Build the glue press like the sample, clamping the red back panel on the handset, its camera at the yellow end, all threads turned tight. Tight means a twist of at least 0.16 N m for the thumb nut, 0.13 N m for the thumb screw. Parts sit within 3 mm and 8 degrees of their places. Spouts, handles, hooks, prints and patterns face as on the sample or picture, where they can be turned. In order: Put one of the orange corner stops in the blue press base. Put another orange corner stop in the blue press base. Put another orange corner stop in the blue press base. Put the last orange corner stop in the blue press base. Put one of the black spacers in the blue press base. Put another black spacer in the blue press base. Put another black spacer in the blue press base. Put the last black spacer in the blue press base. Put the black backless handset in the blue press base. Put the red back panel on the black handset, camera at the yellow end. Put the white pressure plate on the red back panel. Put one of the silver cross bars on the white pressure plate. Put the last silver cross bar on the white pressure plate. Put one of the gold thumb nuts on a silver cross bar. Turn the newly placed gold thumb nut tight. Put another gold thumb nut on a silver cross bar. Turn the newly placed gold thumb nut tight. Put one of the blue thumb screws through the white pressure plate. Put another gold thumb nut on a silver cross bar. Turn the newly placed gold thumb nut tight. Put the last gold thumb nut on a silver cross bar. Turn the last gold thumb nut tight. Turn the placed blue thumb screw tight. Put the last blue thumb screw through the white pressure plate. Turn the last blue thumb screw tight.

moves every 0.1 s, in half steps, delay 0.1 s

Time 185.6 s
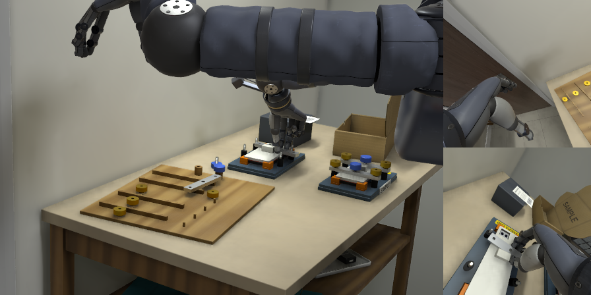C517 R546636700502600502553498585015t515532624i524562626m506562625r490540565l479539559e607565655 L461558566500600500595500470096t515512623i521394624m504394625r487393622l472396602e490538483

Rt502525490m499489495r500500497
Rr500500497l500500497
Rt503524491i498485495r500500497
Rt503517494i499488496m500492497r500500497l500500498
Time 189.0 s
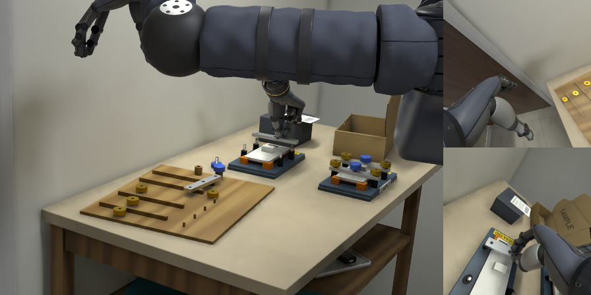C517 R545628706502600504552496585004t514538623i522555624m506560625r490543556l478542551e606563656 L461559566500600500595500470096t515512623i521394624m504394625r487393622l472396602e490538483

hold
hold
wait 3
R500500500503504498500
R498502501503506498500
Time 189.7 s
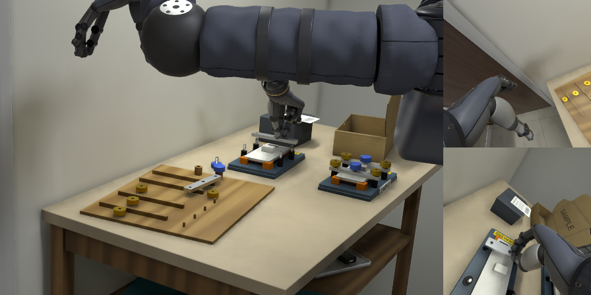C517 R545628706502600504553495585004t514538623i522555624m506560625r490543556l478542551e605564656 L461558566500600500595500470096t515512623i521394624m504394625r487393622l472396602e490538483

R498504501502504499500
R500504500
hold
hold
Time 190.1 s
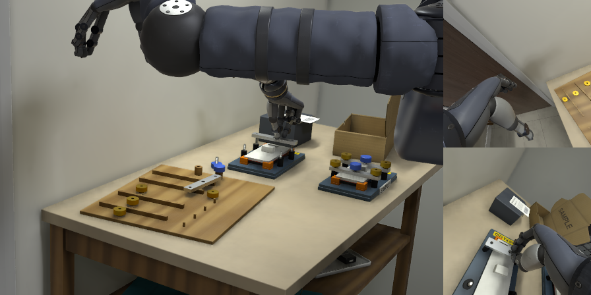C517 R545629707503600505555494583004t514538623i522555624m506560625r490543556l478542551e604565656 L460559566500600500595500470096t515512623i521394624m504394625r487393622l472396602e490538483

R499500498
hold
hold
hold
hold
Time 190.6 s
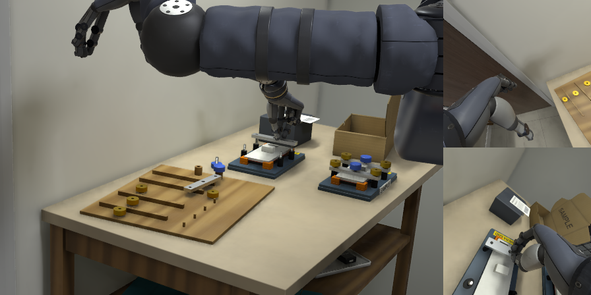C517 R545630706503600505555494583004t514538623i522555624m506560625r490543556l478542551e604565656 L461558566500600500595500470096t515512623i521394624m504394625r487393622l472396602e490538483

R500500500502502499500
hold
R500502500499500498500
R502502499
R502504499
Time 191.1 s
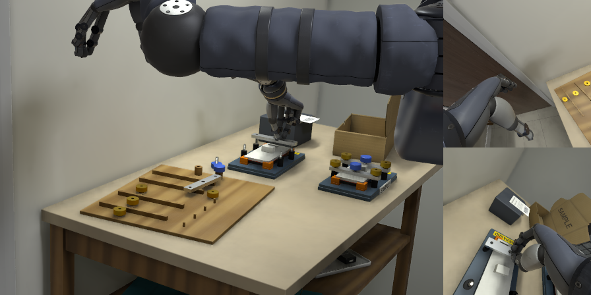C517 R545630706504600505555493583004t514538623i522555624m506560625r490543556l478542551e603565655 L461559566500600500595500470096t515512623i521394624m504394625r487393622l472396602e490538483

R500506500
R500508500
R500508500e498496501
R500508500
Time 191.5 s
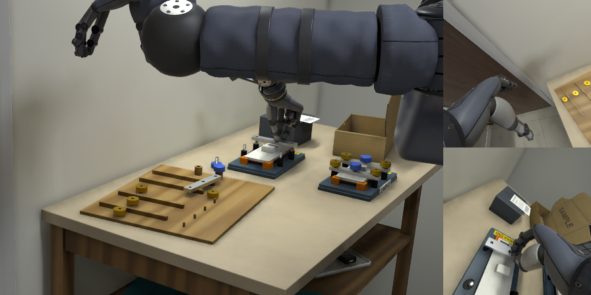C517 R545631706504600505555493583004t514538623i522555624m506560625r490543556l478542551e603565655 L461558566500600500595500470096t515512623i521394624m504394625r487393622l472396602e490538483

R500506500
R501508497
R502508499
R500506500
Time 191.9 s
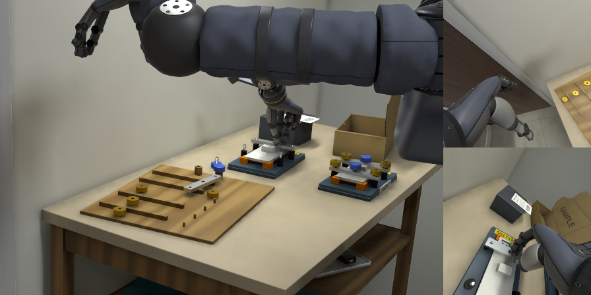C517 R545633706504600505555493583004t514538623i522555624m506560625r490543556l478542551e602566655 L461558566500600500595500470096t515512623i521394624m504394625r487393622l472396602e490538483

R500504500
hold
hold
hold
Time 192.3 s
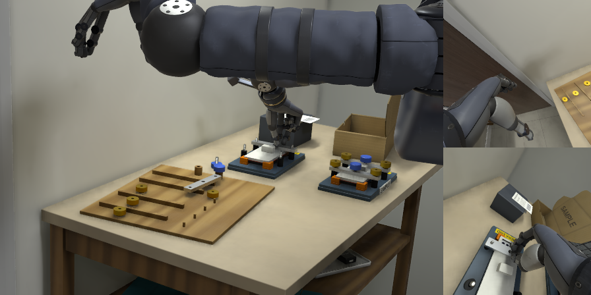C517 R545634706504600505555493583004t514538623i522555624m506560625r490543556l478542551e602566655 L461558566500600500595500470096t515512623i521394624m504394625r487393622l472396602e490538483

Rt503516493i499494497m500492496r500500501
Rt502505497i500501499m500498498r500499502l501499503
Rt502492501i501510501m500505500r500499505l501497505
R500500500t501488502i501512502m500508501r500498505l500498504
Rt500487503
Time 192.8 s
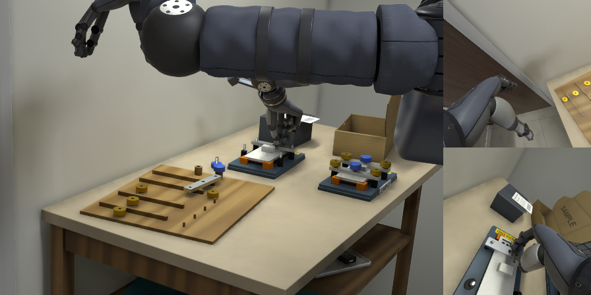C517 R545634706504600505555493583011t515536622i523561624m506562624r490542560l479540555e602566655 L461558566500600500595500470096t515512623i521394624m504394625r487393622l472396602e490538483

Rt500489502r500500502l500500502
Rt500496500r500500502
Rt500499500r500500502
Rr500500502l501500502
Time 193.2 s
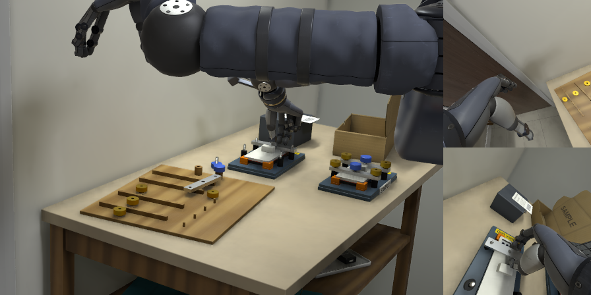C517 R545634707504600505555493583027t515526624i523568626m506568625r490541564l478539558e602566655 L461558566500600500595500470096t515512623i521394624m504394625r487393622l472396602e490538483

Rr500500502
hold
Rr500499501l500500501
R497486495500498500500r500499501
R492462488500494500500
R485456477500486500500
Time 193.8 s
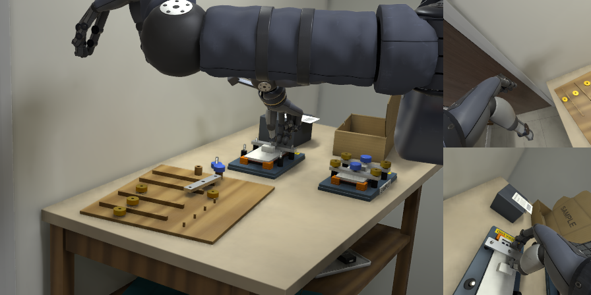C517 R545632706504600505554493584027t515526624i523568626m506568625r490540566l479539560e603565656 L461559567500600500595500470096t515512623i521394624m504394625r487393622l472396602e490538483

R475472461500474500500
R464488449500464500500
R462494446500462500500t500501500
R462496446498462501500
